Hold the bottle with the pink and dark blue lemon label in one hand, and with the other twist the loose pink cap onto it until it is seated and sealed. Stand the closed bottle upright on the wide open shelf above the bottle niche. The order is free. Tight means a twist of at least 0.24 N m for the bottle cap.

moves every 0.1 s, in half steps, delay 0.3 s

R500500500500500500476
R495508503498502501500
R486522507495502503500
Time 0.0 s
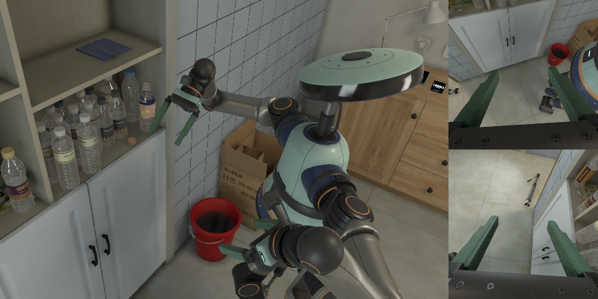C537 R473673487457563436414492550080e507688573 L524653385459566563577487563080e596667347

R473542516491504504500
R459562523486508507500
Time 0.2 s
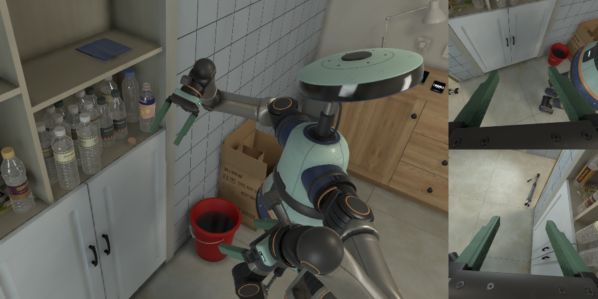C537 R472674488456563436414492551065e508688573 L524653385459566563577487563080e596667347

R450578529484512508500
R445582530481512510500
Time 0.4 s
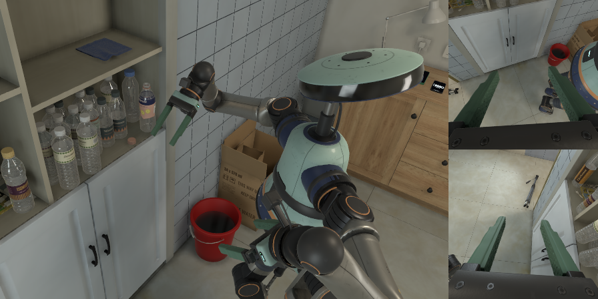C537 R470678489454560434415492552056e511692577 L524653385459566563577487563080e596667347

R443586531479512511500
R442588533479512511500
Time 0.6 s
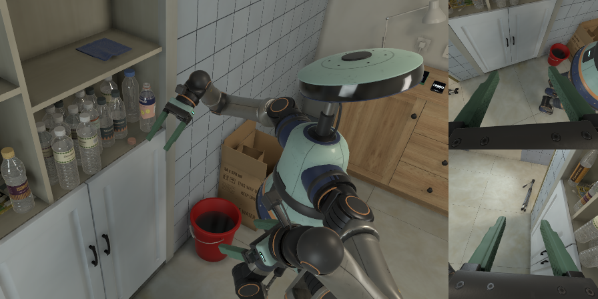C537 R464686492450555433417493556056e518699582 L524653385459566563577487563080e596667347

R442588533481512510500
R442586533481512510500
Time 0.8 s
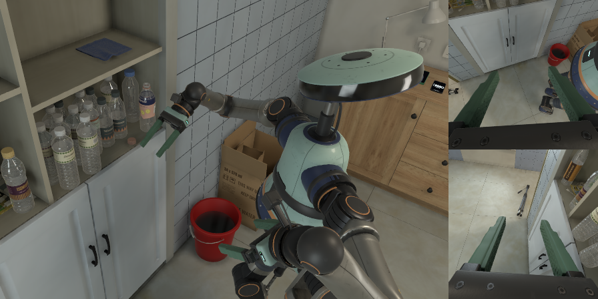C537 R458696495445547431420494560056e527704587 L524653385459566563577487563080e596667347

R445586532481512510500
R444586534481512512500
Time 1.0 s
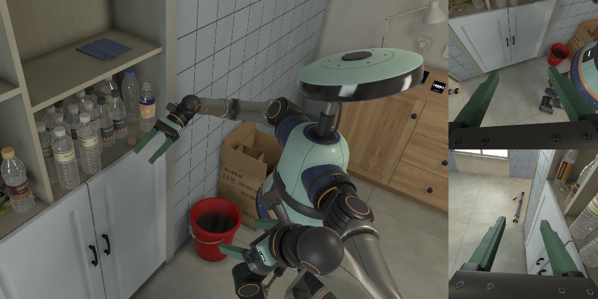C537 R452705499440540431423495563056e533709589 L524653385459566563577487563080e596667347

R447580530479514511500
R454568530479516511500
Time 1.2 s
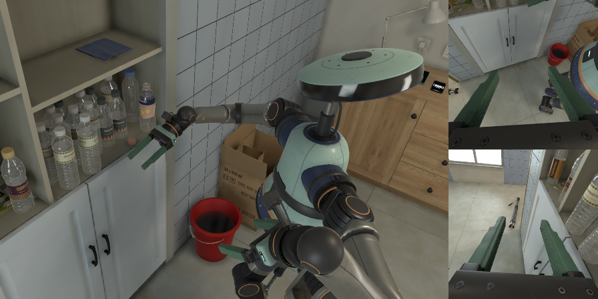C537 R446715503436533430426497567056e538713588 L524653385459566563577487563080e596667347

R465548524479518511500
R477524517478520513500e525546467
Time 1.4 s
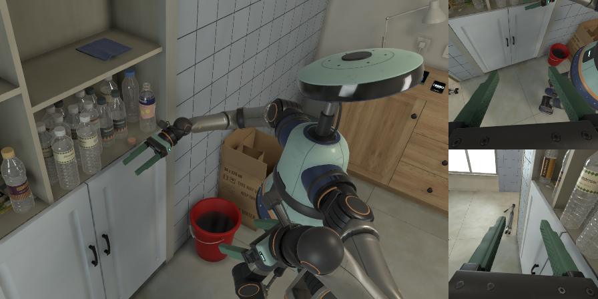C537 R441724506432525431429499570056e541717586 L524653385459566563577487563080e596667347

R487506509476524513500e535560451
R494494509476526515500e542568436
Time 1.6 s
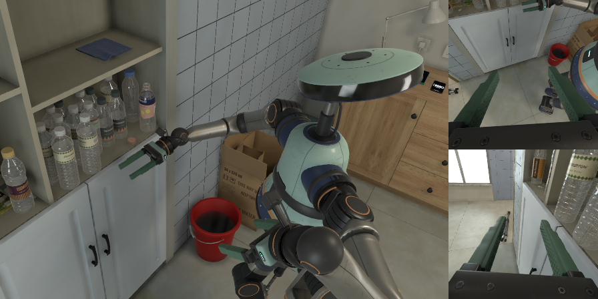C537 R437730509427516434434502575056e542721584 L524653385459566563577487563080e596667347

R496490507476524515500e543566426
R497490505474524514500e545570402
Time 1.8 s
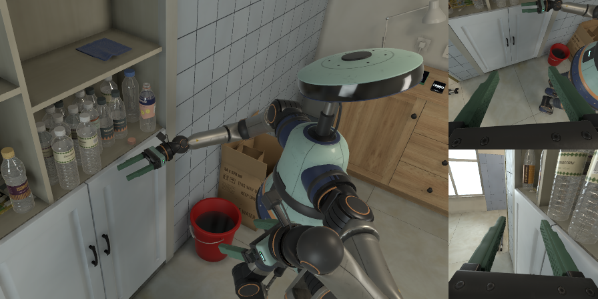C537 R435731510420507440440506580056e546728579 L524653385459566563577487563080e596667347

R499490512474524512500e546562388
R504490519473522508500e543548389
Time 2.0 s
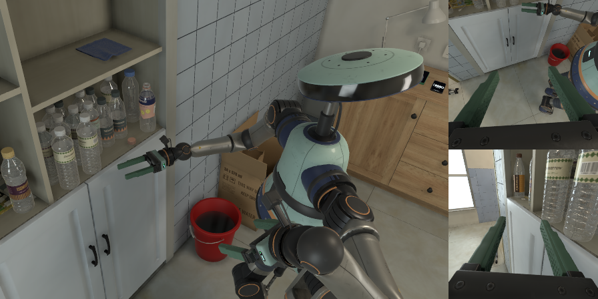C537 R435729510415497447447511584056e551735571 L524653385459566563577487563080e596667347

R508488533471516499500e535524434
R511490546469510490500e526502504
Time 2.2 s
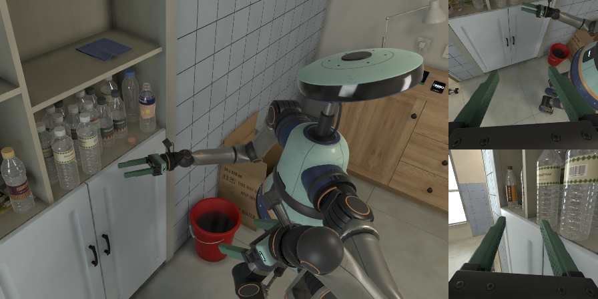C537 R435729511411488455454517587056e556742559 L524653385459566563577487563080e596667347

R513490555468506486500e516482562
R516490560465502483500
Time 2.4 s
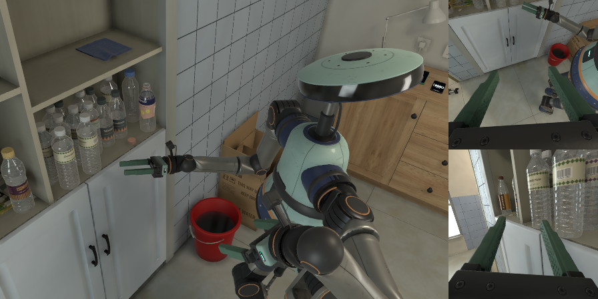C537 R436727515409484463460527588056e560745551 L524653385459566563577487563080e596667347

R517490558469502484500e508454603
R513492555475506484500e503446599
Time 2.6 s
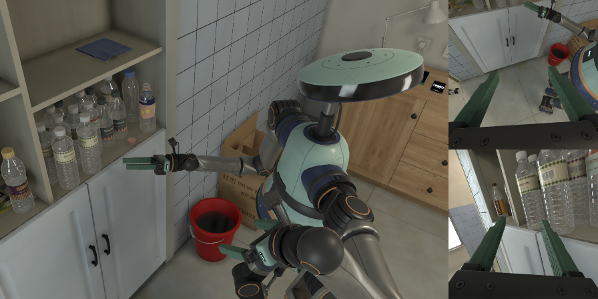C537 R437726521407484467464539585056e562743557 L524653385459566563577487563080e596667347

R506496551486510482500e487428602
R501504548499512479500e471410602
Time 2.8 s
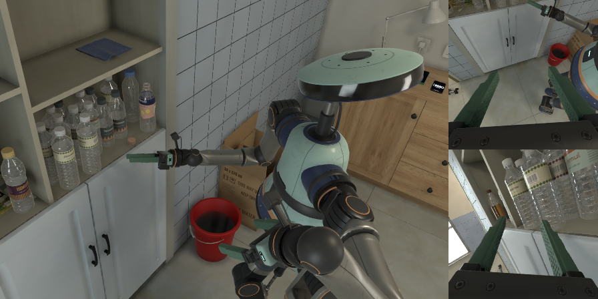C537 R439725528406486470467551579056e563738569 L524653385459566563577487563080e596667347

R495510544512516476500e461408583
R492514541520520476500e456412563
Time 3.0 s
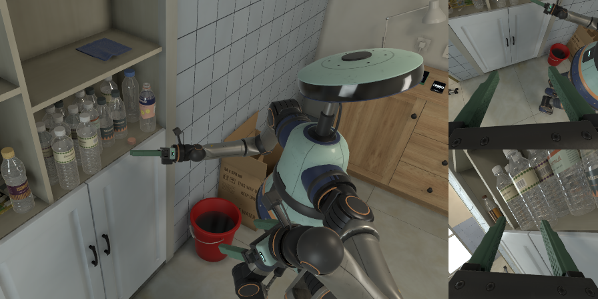C537 R440724533404491474474558577056e561731580 L524653385459566563577487563080e596667347

R492514543524520477500e456420547
R492514543524520477500e462438530
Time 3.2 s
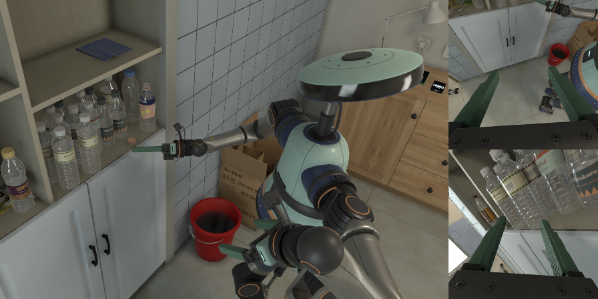C537 R440725538402500479483557580056e558721589 L524653385459566563577487563080e596667347

R492514543523520475500
R494514542523518475500
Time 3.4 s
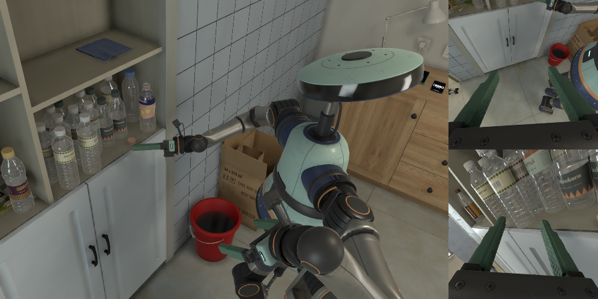C537 R439727543401510487494550586056e553712595 L524653385459566563577487563080e596667347

R493512544523520475500
R494512542522520477500
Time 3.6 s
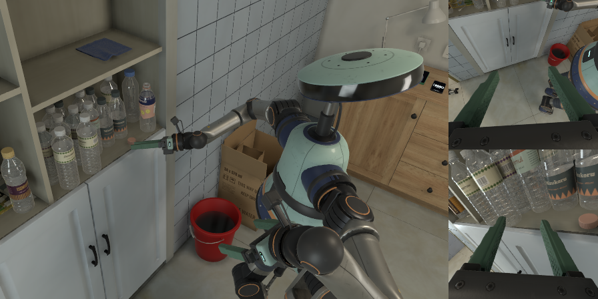C537 R438728548402519496505543590056e549706597 L524653385459566563577487563080e596667347

R493512544524520477500
R495512544525518475500
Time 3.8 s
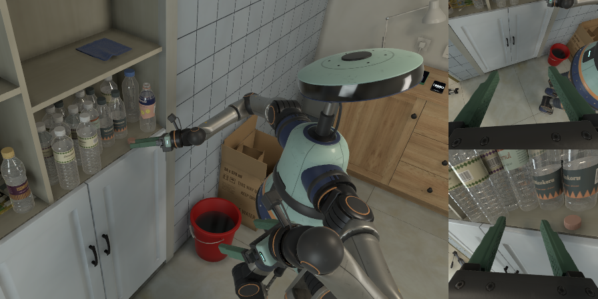C537 R437729552404528505515534593056e546703598 L524653385459566563576487563080e596667347

R496510542522518477500
R494508540522518479500
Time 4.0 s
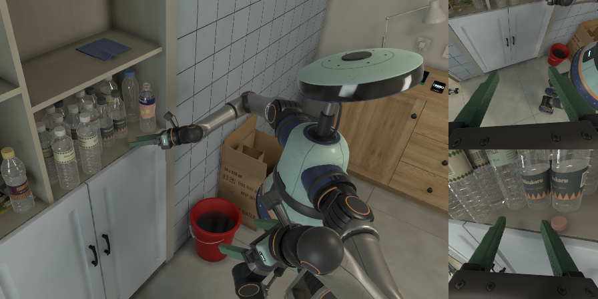C537 R436731557408535515525524594056e543702597 L524653385459566563576487563080e596667347

R496506532517516481500
R499504522512512486500
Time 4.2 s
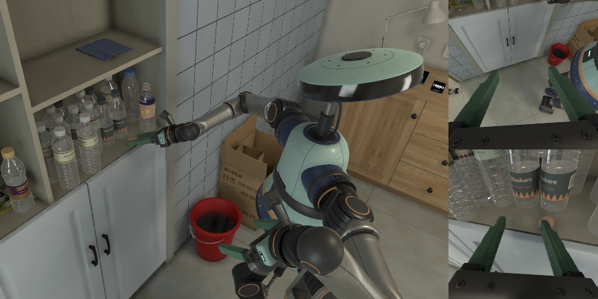C537 R436732562413542525533513594056e540703596 L524653385459566563577487563080e596667347

R499502512506506493500
R499500504502502499500
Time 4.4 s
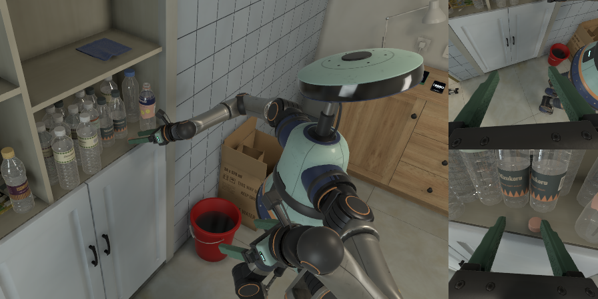C537 R435732566417546533539504592056e538704594 L524653385459566563577487563080e596667347

hold
hold
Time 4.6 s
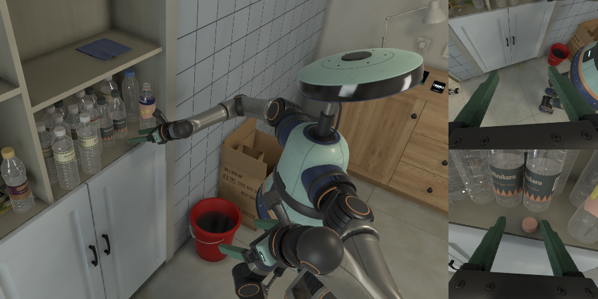C537 R435733567420547536542500591056e536704593 L524653385459566563577487563080e596667347

R492510508500500500490
R483524519
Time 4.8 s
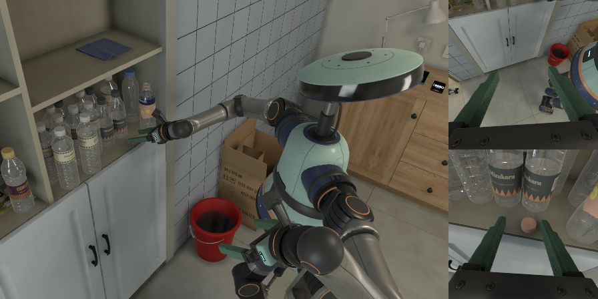C537 R435733567420547537542500591056e536705593 L524653385459566563577487563080e596667347

R477536525500500502500
R475540527
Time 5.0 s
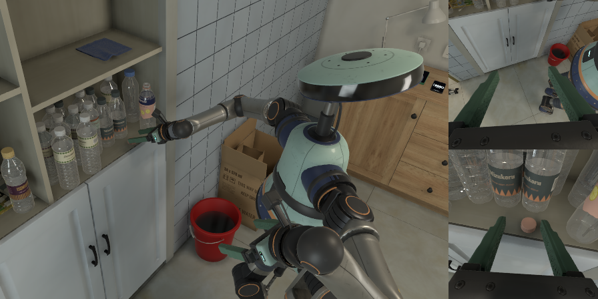C537 R435733568420547537542500591050e536705593 L525653385459566563577487563080e596667347

R481530520
R487518511
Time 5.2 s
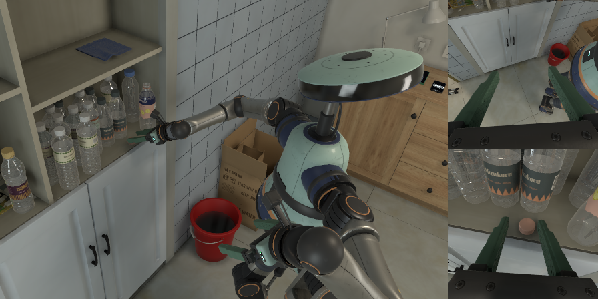C537 R432737571420547537542500591046e536706592 L524653385459566563577487563080e596667347

R493506502
R498502500
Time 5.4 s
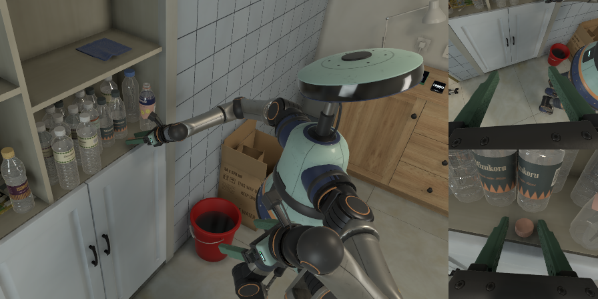C537 R430741573420547537542500591046e536707591 L524653385459566563577487563080e596667347

hold
R500500500500500500460
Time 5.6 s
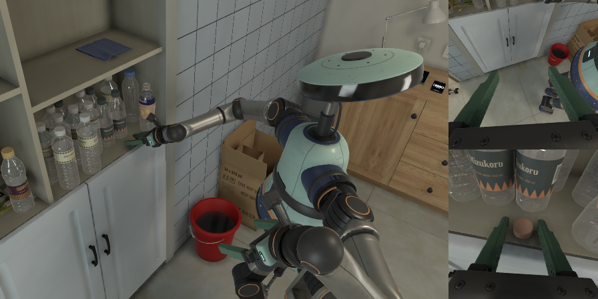C537 R429742574420547537542500591046e536707591 L524653385459566563577487563080e596667347

R500500500500500500460
R500500500500500500460
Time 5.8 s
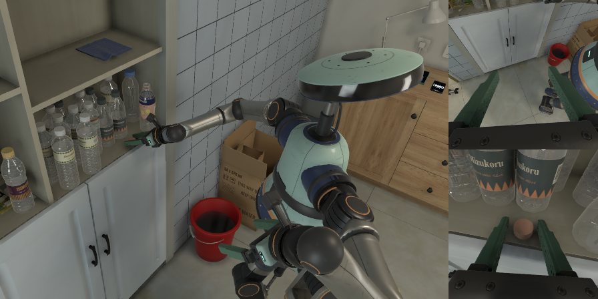C537 R429742574420547537542500591046e536707591 L524653385459566563577487563080e596667347

hold
hold
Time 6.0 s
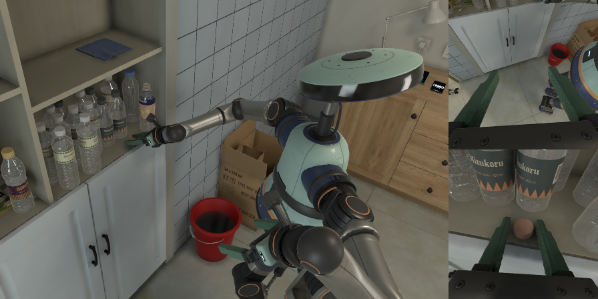C537 R429742574420547537542500591031e536707591 L524653385459566563577487563080e596667347

hold
hold
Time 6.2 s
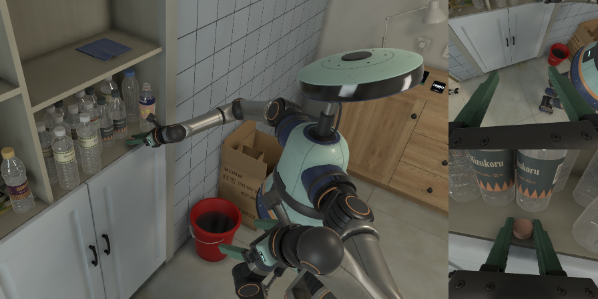C537 R429742574420547537542500591030e536707591 L524653385459566563577487563080e596667347

hold
R504490499
R509474498
R516450502502506500500
R522430510503510503500
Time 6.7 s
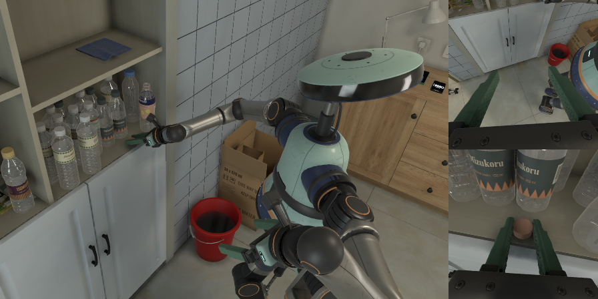C537 R429741574420547537542500591030e536707591 L524653385459566563577487563080e596667347

R529418517505516505500
R535408525508522508500
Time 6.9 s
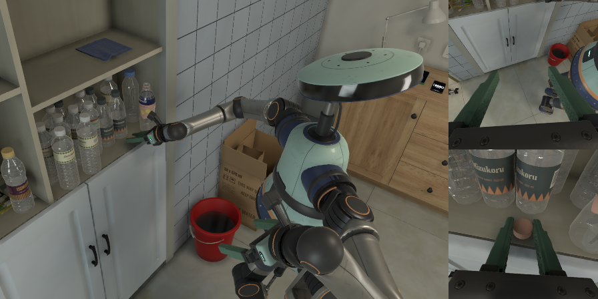C537 R431736574420546539543500590030e536705592 L524653385459566563577487563080e596667347

R538402530508526510500
R538400532508528510500
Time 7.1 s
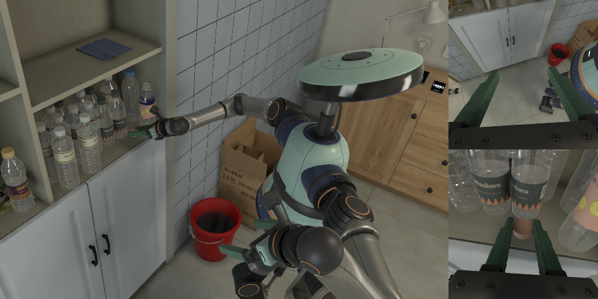C537 R434727575421544543548499588030e536702594 L524653385459566563577487563080e596667347

R538402532508528510500
R538400530510526511500
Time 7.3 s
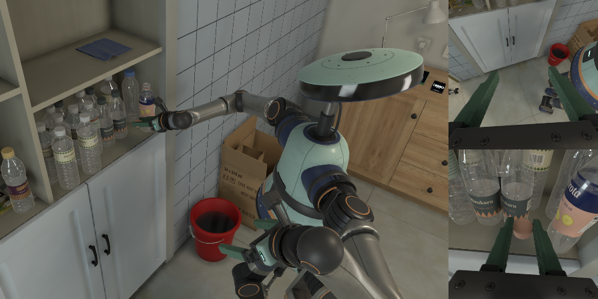C537 R438716578424539552556499583030e536699595 L524653385459566563577487563080e596667347

R534406531508524510500
R527416533508524508500
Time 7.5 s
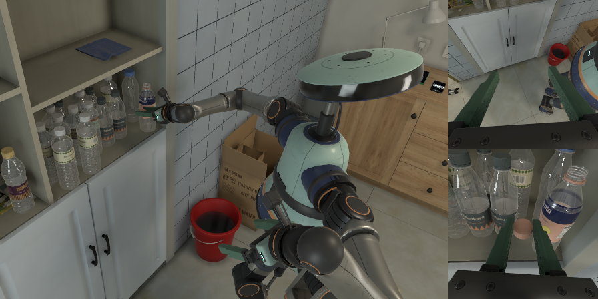C537 R442706582429535561564499576030e535697595 L524653385459566563577487563080e596667347

R511440538507518506500
R494464542503510505500
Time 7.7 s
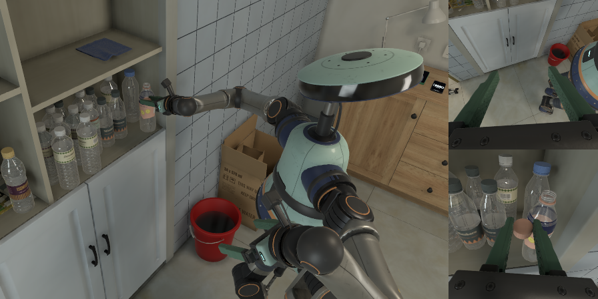C537 R446695585433530568571499570030e533695595 L524653385459566563577487563080e596667347

R480482547
R475492545
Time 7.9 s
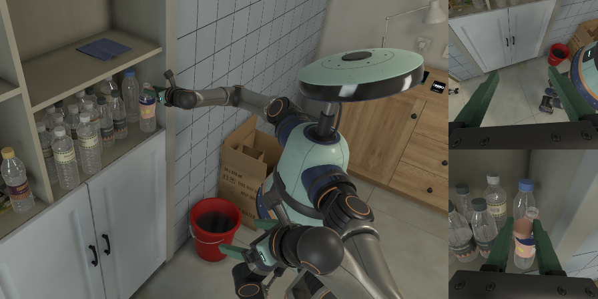C537 R448688589438527573576499565030e531694594 L524653385459566563577487563080e596667347

R479500536
R487502521500500500500
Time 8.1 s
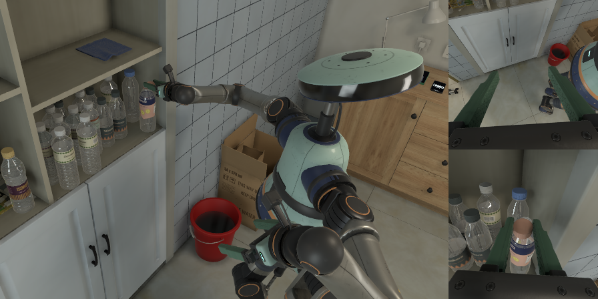C537 R446686594439526575577500563030e532693595 L524653385459566563577487563080e596667347

R494500509
hold
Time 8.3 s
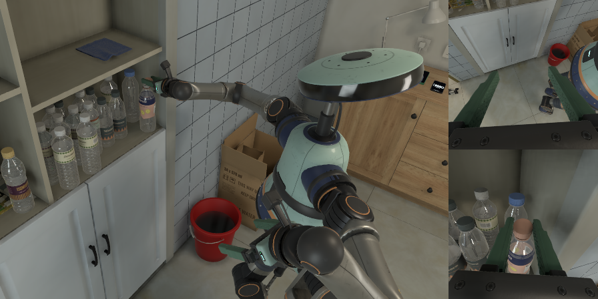C537 R443685598439526574577500564030e533692596 L524653385459566563577487563080e596667347

hold
R500500500
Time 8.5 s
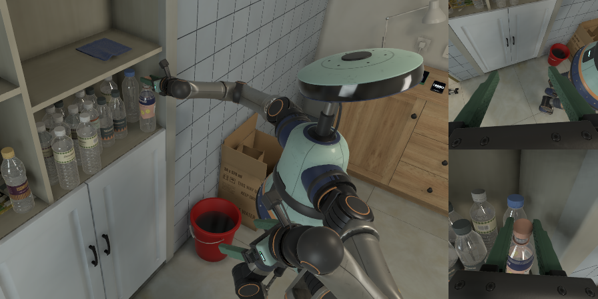C537 R443686600439526575577500563030e533692596 L524653385459566563577487563080e596667347

R500502500
R500508500
R500514500
R500514500502500500500
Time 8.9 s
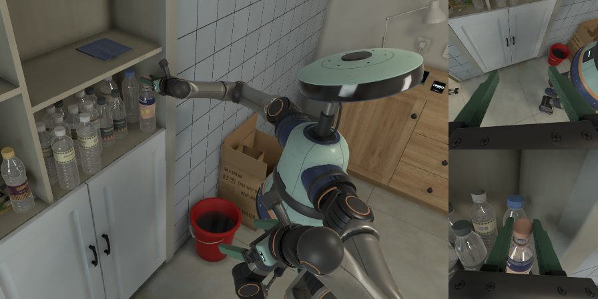C537 R443686599439526575577500564030e533692596 L524653385459566563577487563080e596667347

R498510500
R498506501
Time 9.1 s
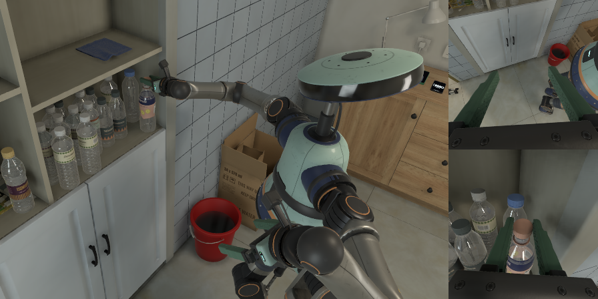C537 R443687599439526575577500564030e534692596 L524653385459566563577487563080e596667347

R497504503
R497502503498500500500
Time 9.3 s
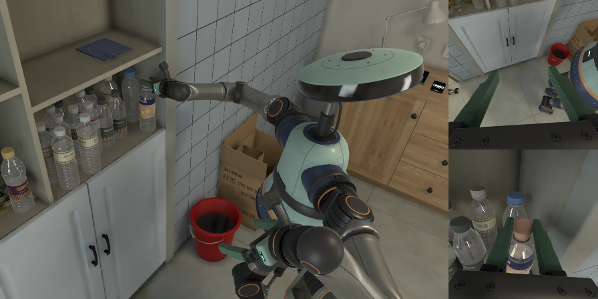C537 R442688599439525575577500564030e534692596 L524653385459566563577487563080e596667347

R497502503495500497500
R497504503488500491500
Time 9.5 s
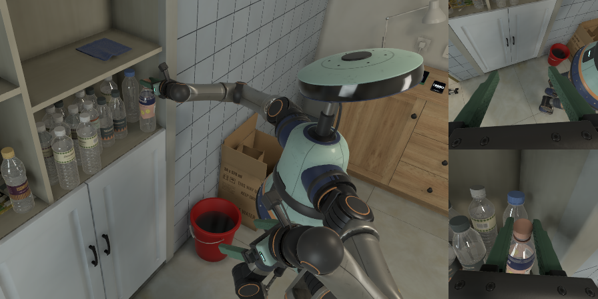C537 R442689600439525575577500563030e534692596 L524653385459566563577487563080e596667347

R498506501483500486500
R498508500481500483500
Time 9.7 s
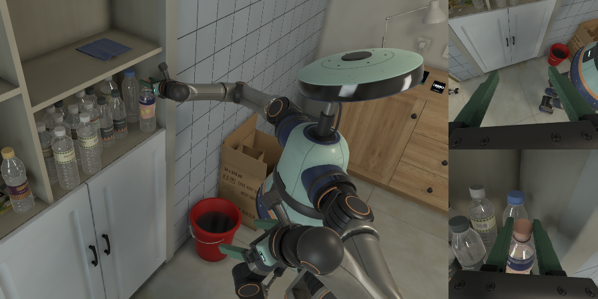C537 R442689600439527574577500563030e534692596 L524653385459566563577487563080e596667347

R500508500483500486500
R500506500488500491500
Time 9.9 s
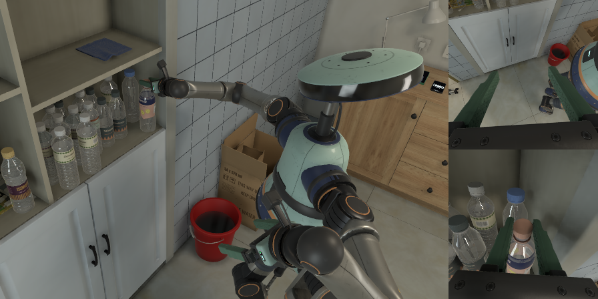C537 R442690601441535572577500563030e532692595 L524653385459566563577487563080e596667347

R500504500493500494500
R500502500
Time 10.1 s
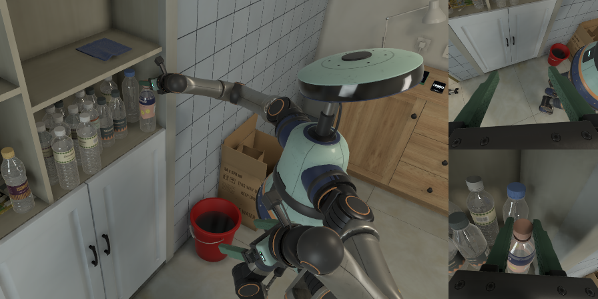C537 R441691601443543570577500563030e531692595 L524653385459566563577487563080e596667347

hold
hold
